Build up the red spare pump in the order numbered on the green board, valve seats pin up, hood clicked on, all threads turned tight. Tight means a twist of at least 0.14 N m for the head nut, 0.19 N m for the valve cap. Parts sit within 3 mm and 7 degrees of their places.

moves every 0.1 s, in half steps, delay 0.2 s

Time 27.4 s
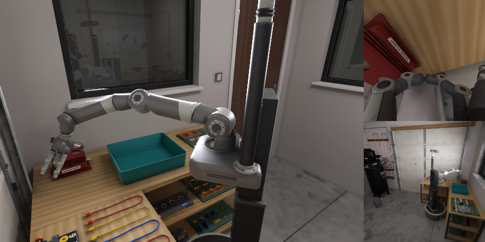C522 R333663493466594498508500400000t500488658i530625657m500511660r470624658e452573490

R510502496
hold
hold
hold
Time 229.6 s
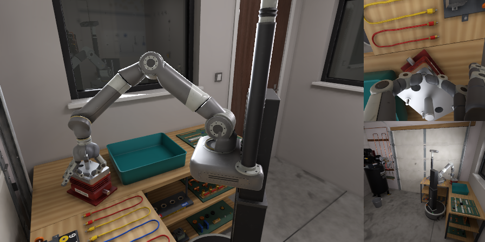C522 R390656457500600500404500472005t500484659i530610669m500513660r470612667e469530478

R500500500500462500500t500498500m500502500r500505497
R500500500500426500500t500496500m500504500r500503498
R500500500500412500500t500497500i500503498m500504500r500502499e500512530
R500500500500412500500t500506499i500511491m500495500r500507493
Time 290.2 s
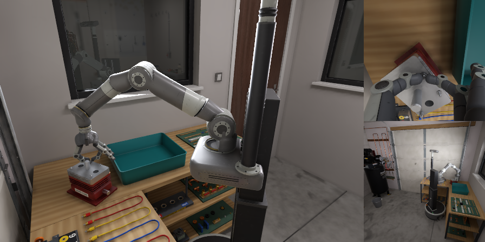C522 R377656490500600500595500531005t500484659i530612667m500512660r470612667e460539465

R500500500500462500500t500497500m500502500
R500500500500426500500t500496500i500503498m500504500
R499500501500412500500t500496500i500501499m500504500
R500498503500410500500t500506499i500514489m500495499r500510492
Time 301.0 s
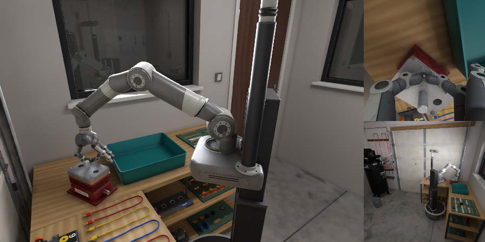C522 R377656490500600500597500523007t500483658i530612668m500513660r470614665e460539465

R500500500500412500500m500495500
R500500500500418500500m500495500e507498532
R501500501500450500500t500501499m500498499
R501500501499490501500t500502497i500504496m500494496r500497502
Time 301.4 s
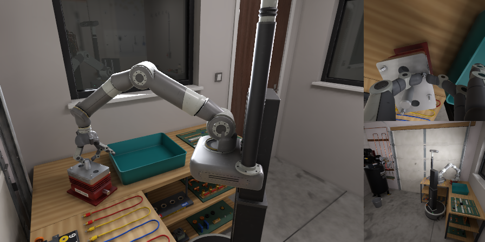C522 R377656490500600500561500579007t500483658i530617663m500513661r470622659e461539470

R501500501500538500500t500505496i500499500m500491494r500493506
R501500499500574500500t500506496i500496503r500492506
R501500499500588500500t500507496i500495504m500491495r500492506
R501500499500590500500i500496503r500492506
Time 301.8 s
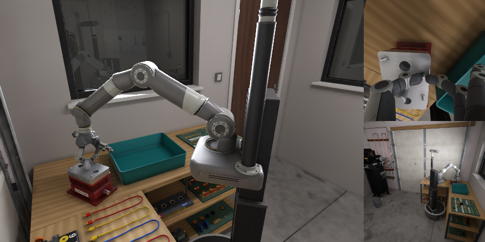C522 R377656490500600500560500580005t500483658i530615665m500512660r470620661e461539470

R500500500500590500500r500492505
R500500500500582500500t500505497m500493496r500495503
R500500500500548500500t500502499m500497499r500501499
R500500500500506500500t500499500i500501499m500501500r500506496
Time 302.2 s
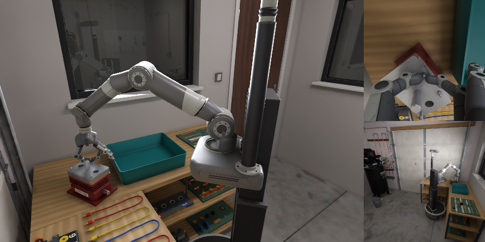C522 R377656490500600500595500531005t500484658i530610669m500512660r470611667e460539465

R500500500500462500500t500497500m500502500
R499500501500426500500t500496500m500504500
R499498501500412500500t500497500
R500498500500412500500t500506500i500514488m500495500r500510492e508496533
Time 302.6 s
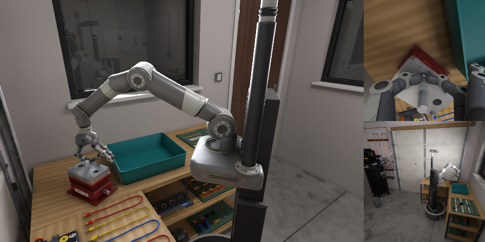C522 R377656490500600500597500523007t500483658i530610669m500513660r470614665e460539464

R500500500500412500500m500495500
R501500501500418500500m500495500
R501500501500450500500t500501499i500505496m500498499
Rt500503497i500499501m500494496r500498502
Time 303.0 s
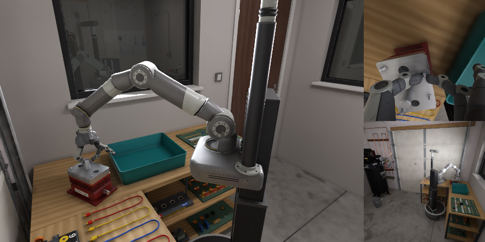C522 R377656490500600500554500584006t500484659i530621659m500513661r470623658e461539472

Rt500505496i500495504m500491495r500495504
R500500500t500506495i500493506m500490494r500492506
R500500500500506500500t500507496i500492506r500492506
R500500500500538500500i500492506r500492506
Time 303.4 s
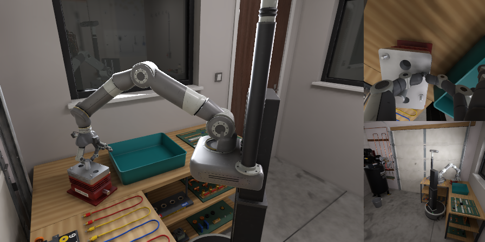C522 R377656490500600500542500591005t500484659i530622659m500512660r470622659e461539473

R500500500500574500500i500492506r500492505
R500500500500588500500i500492505r500492505
R500500500500590500500i500492505r500492505
R500500500500590500500i500492505r500494504
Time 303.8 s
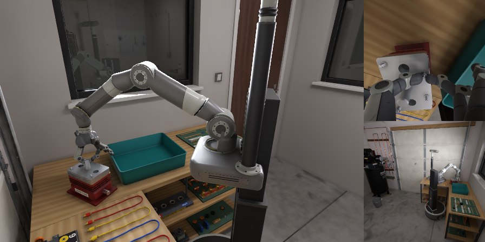C522 R377656490500600500567500575005t500484659i530613666m500512660r470612666e461539470

R500500500500582500500t500505497i500495503m500492496e496504480
R500500500500548500500t500502499i500501499m500497499r500502499
R500500500500506500500t500499500i500505497m500501500r500504497
R500500500501460499500t500498500m500502500
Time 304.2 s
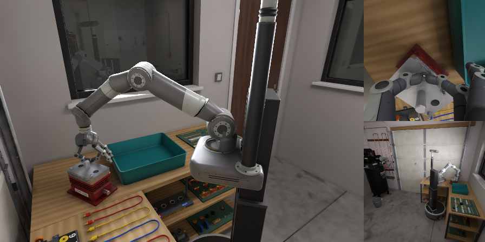C522 R377656490500600500599500516005t500484659i530604672m500512660r470604671e460539464

R500500500500426500500t500496500m500504500
R499500501500414500500i500503498m500504500r500503498
R500500503500412500500t500506499i500516488m500495499r500517488
R500500500500412500500t500507499m500495499
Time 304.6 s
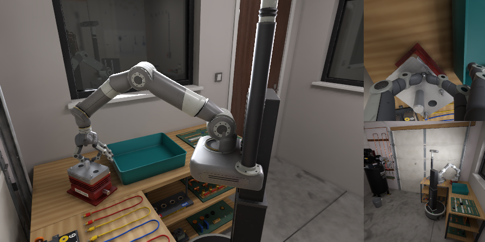C522 R377656490500600500592500539009t500482659i530608669m500514660r470608668e460539466

R500500500500418500500i500512491m500495500r500512491
R501500501500450500500t500501499m500498499r500504497
R501500501500490500500t500503497i500498502m500494496r500498502
R501500501499538499500t500505496i500493506m500491494r500494505
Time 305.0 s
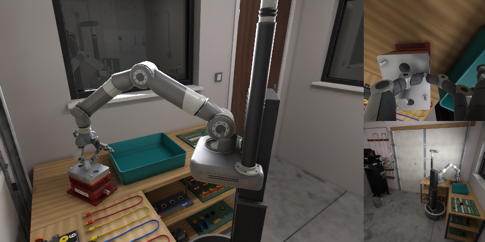C522 R377656490500600501548500588006t500484659i530623658m500513661r470623658e461539472

R501500499499574499500t500506496i500493506r500493506e497502487
R501500499500588500500i500492506m500491495r500492506
R501500499501590501500t500507496i500492506m500490495r500492506
R501500499500590500500i500492506r500492506
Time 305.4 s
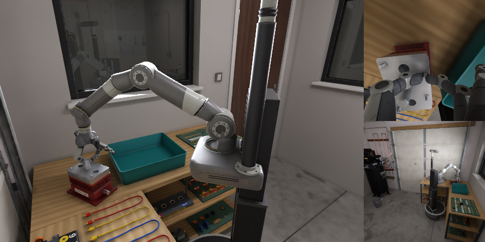C522 R377656490500600500566500575005t500484658i530619662m500513660r470620661e461539471

R501500499500582500500t500505497i500495503m500493496r500495503
R500500500500548500500t500502499i500501499m500497499r500501499
R500500500500508500500t500499500i500505496m500501500r500505496
R500500500500462500500t500497500m500502500
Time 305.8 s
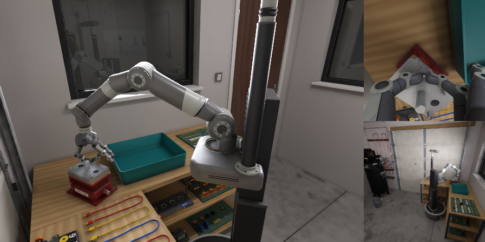C522 R377656490500600500599500516005t500484659i530611668m500513660r470611668e460539464

R500500500500426500500t500496500m500504500
R500500503500412500500t500497500i500503498m500504500r500503498
R499498501500412500500t500506499i500510492m500495500r500510493
R500498500500412500500m500495500
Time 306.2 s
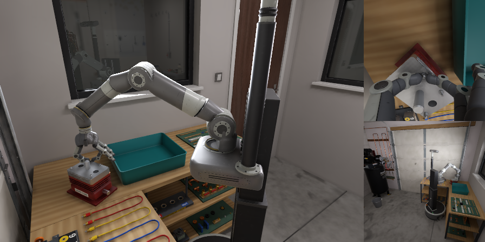C522 R377657490500600500592500539009t500482659i530615665m500514660r470615664e460539466

R500500500500418500500m500495500e507498532
R501500501500450500500t500501499i500502498m500498498
R501500501500492500500t500503497i500497503m500494496r500499501
R501502501500538500500t500505496i500493506m500491494r500495504
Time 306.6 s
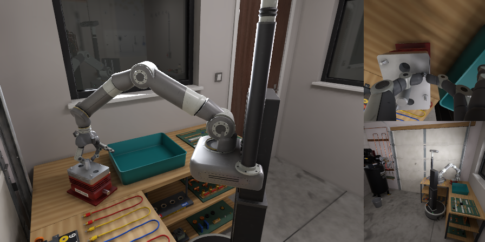C522 R377656490500600500548500588006t500484659i530624658m500513661r470624658e461539472

R501500499500574500500t500506496i500493506m500491495r500491507
R501500499500588500500t500507496i500492506r500492507
R501500499500590500500i500492506r500492506
R501500499500590500500i500492506r500492505
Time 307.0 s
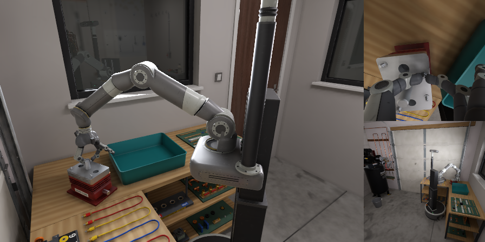C522 R377656490500600500567500575005t500484658i530619662m500512660r470619662e461539470

R500500500500582500500t500505497i500495503m500493496r500495503
R500500500500548500500t500502499i500502499m500497499r500502499
R500500500500506500500t500499500i500505496m500501500r500506496
R500500500500462500500t500498500m500502500
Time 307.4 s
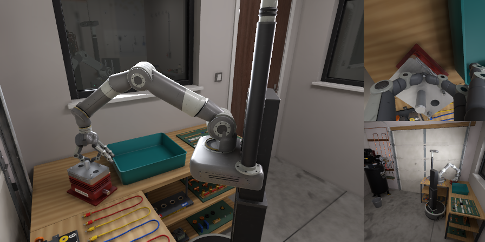C522 R377656490500600500599500512005t500484658i530610669m500513660r470609669e460539463

R500500500500426500500t500496500i500503497m500504500
R500500503500412500500t500497500i500504497e506496534
R499500501500412500500t500506499i500514489m500495500r500514488
R499498501500412500500t500507499m500495500
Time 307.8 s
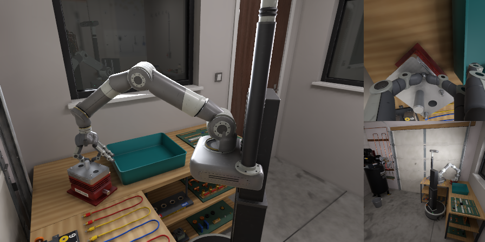C522 R377657490500600500592500539009t500482658i530611668m500514660r470610668e460539466

R500500500500418500500m500495500
R501500501500450500500t500501499m500497498
R501500501500490500500t500503497i500500499m500494496r500504496
R503500500500538500500t500505496i500495504m500491494r500499500
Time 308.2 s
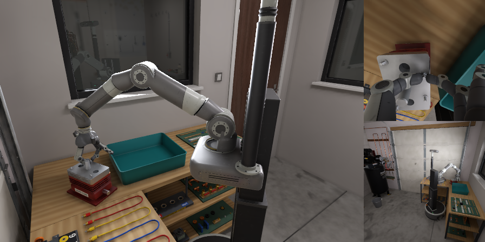C522 R377656490500600501548500588006t500484659i530622659m500513661r470618663e461539472

R501500499500574500500t500506496i500492507m500491495r500496503
R501500499500588500500t500507496i500493505m500490495r500495504
R501500499500592500500i500495504r500496502
R501500499500590500500i500495503r500498501e497504479
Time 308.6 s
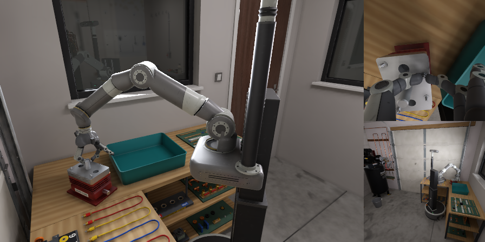C522 R377657490500600501566500575005t500484658i530616665m500512660r470614666e461539470

R501500499500582500500i500493504r500498501
R500500500500550500500r500493504
R500500500500516500500i500493504
Ri500493504r500494504
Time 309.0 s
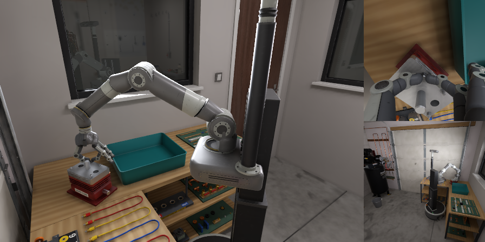C522 R377656490500600500599500516005t500484659i530608670m500512660r470609669e460539465

Rr500495503
Rt500505497i500497501m500493496r500497501
R500500500500498500500t500502499i500502499m500497499r500500499
R500500500500490500500t500499500i500504498m500501500r500503498
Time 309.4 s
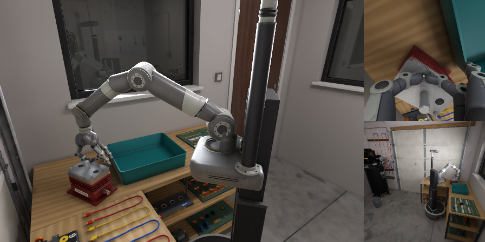C522 R377657490500600500600500509005t500484659i530600674m500512660r470601674e460540464

R500500500500460500500t500498500m500502500
R500500500500428500500t500496500m500504500
R500500500500414500500i500505497m500504500r500505497
R499500501500412500500t500506499i500522484m500495499r500522484
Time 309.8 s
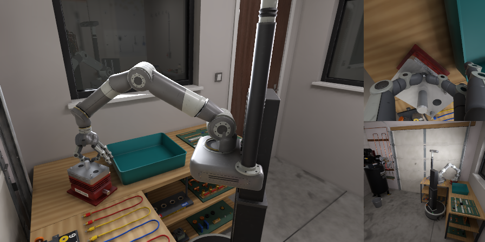C522 R377657490500600500597500523006t500483659i530603673m500513660r470602673e460539465

R499500501500412500500t500507499m500495499
R501500501500418500500m500495500
R501500501500450500500t500501499m500498499r500505496
R501500501500490500500t500503497i500498502m500494496r500498502
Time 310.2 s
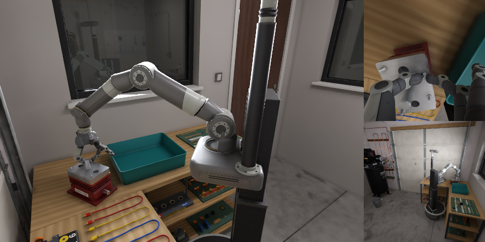C522 R377657490500600501561500579007t500484659i530619662m500514661r470619661e461539470

R501500501500538500500t500505496i500493506m500491495r500493506
R501500499500576500500t500506496m500491495r500493506e497500487
R501500499500588500500t500507496i500492506m500490495r500492506
R501500499499590501500i500492506r500492506
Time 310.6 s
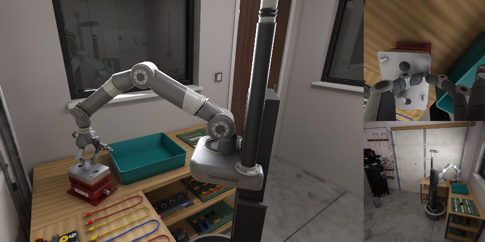C522 R377657490500600501553500585005t500484659i530622660m500512660r470622660e461539471

R501500499500590500500i500492506r500492506
R500500500500582500500t500505497i500495503m500493496r500495503
R500500500500548500500t500502499i500501499m500497499r500501499
R500500500500506500500t500499500i500505496m500501500r500505496
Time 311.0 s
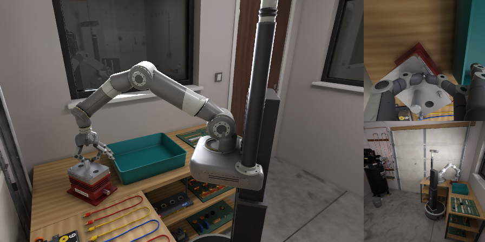C522 R377657490500600500595500531005t500484659i530612667m500512660r470612667e460539466

R500500500500462500500t500497500m500502500
R500500500500426500500t500496500m500504500
R500500500500412500500t500497500i500504497m500504500r500504498
R500500503500412500500t500506499i500510492m500495500r500510492
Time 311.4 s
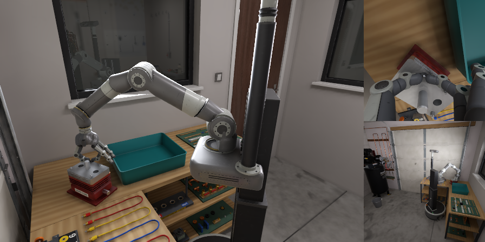C522 R377657490500600500595500530008t500482659i530614665m500513660r470614665e460539467

R499500501500412500500m500495500
R499498501500418500500m500494499
R501500501500450500500t500501499m500497498
R503500500500490500500t500503497i500497502m500494496r500497503
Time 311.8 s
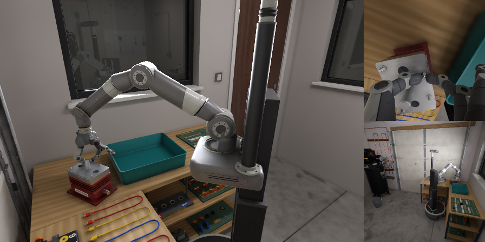C522 R377657490500600500561500579006t500483659i530622659m500513661r470622659e461539471

R503500500500538500500t500505496i500493506m500491494r500493506
R501500499500574500500t500506496i500493506m500491495
R501500499500588500500t500507496i500492506m500490495r500492506e496502480
R501500499500590500500i500492506r500492506
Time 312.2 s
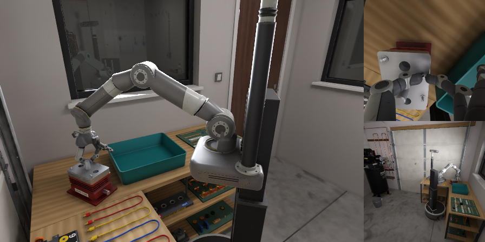C522 R377657490500600500560500580005t500483659i530620661m500512660r470620661e461539470

R500500500500590500500i500492506r500492506
R500500500500584500500t500505497i500495503m500493496r500495503
R500500500500548500500t500502499i500501499m500497499r500502499
R500500500500506500500t500499500i500505496m500501500r500505496
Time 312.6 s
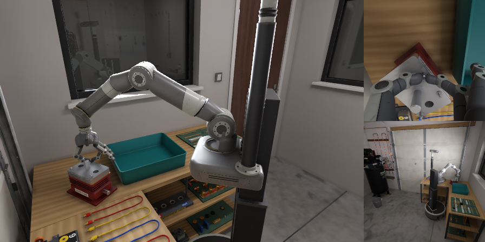C522 R377657490500600500595500531005t500484659i530612667m500512660r470612667e460539466

R500500500500462500500t500497500m500502500
R499500501500426500500t500496500i500503498m500504500r500503497
R499500501500412500500t500497500i500503498m500504500r500507494
R500500500500412500500t500506499i500510492m500495500r500514489
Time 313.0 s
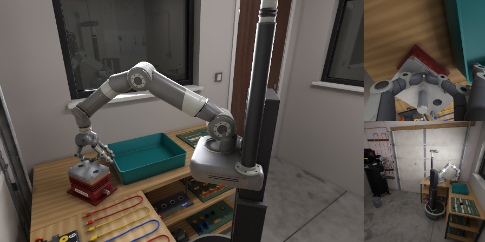C522 R377657490500600500595500530008t500482659i530614665m500513660r470611668e460539466

R500500500500412500500m500495500
R501500501500418500500m500494499e505498533
R501500501500450500500t500501499m500497498
R501500501500490500500t500503497i500497502m500494496r500500499
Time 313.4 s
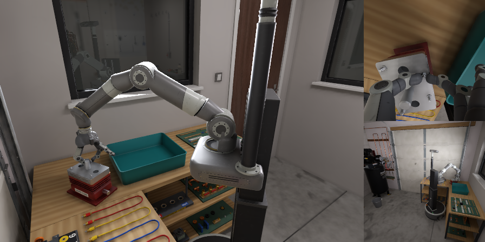C522 R377657490500600501561500579006t500483659i530622659m500513661r470620662e461539470

R500500500500538500500t500505496i500493506m500491495r500495504
R500500500500576500500t500507496i500492506m500491495r500492506
R501500499500588500500i500492506m500490495r500493505
R500500500500590500500t500507496i500492506r500495503
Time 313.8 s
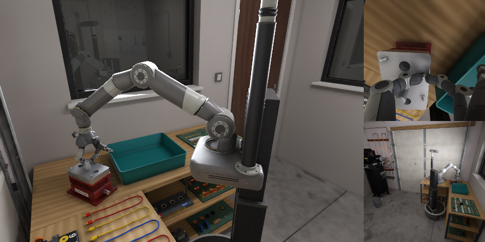C522 R377657490500600501560500580005t500483659i530620661m500512660r470617664e461539470

R500500500500590500500i500492505r500499501
R500500500500582500500t500505497i500495503m500492496
R500500500500548500500t500502499i500501499m500497499r500503498
R500500500500508500500t500499500i500506496m500501500
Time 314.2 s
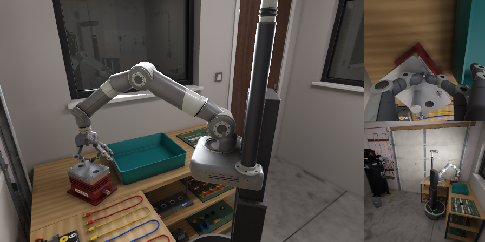C522 R377657490500600500595500531005t500484659i530611667m500512660r470606672e460539466

R500500500500462500500t500497500m500502500
R499500501500426500500t500496500m500504500
R500500503500412500500m500504500e506496534
R500500500500410500500t500506499i500511492m500495499r500518485
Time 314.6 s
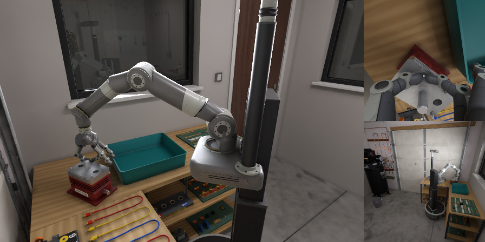C522 R377657490500600500597500523007t500483659i530613665m500513660r470607671e460539464

R500500500500412500500m500494500
R500500500500420500500
R500500500500450500500t500501498m500498498
Rt500503497i500498501m500494496r500505496
